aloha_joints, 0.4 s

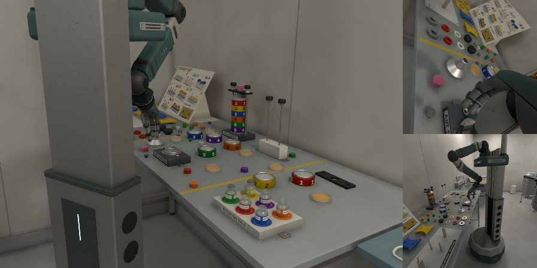R joints -10 98 138 -94 -7, 228 40 93, 4 -7 -100, 96 27 2, 30, tips 15 24 125, 24 69 125, 7 69 126. Torso joints 980. Base. Camera -742 -731 444, 83 48 -27, 51 -86 1
[-0.174, 1.717, 2.408, -1.649, -0.128, 0.31, 0.015, 0.024, 0.125, 0.024, 0.069, 0.125, 0.007, 0.069, 0.126, 0.980, 0.000, 0.000, 0.000]

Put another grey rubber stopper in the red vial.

[-0.325, 1.799, 2.297, -1.620, -0.124, 0.31, 0.015, 0.024, 0.125, 0.024, 0.068, 0.125, 0.007, 0.069, 0.126, 0.980, 0.000, 0.000, 0.000]
